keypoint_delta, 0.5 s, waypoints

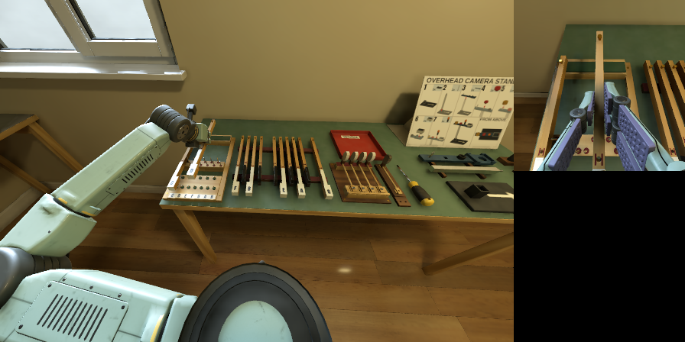R -202 394 552, 3 68 73, 100 0 -5, 12. Camera 518, 0 73 69, 100 0 0

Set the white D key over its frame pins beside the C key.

R437533502503499501493500501
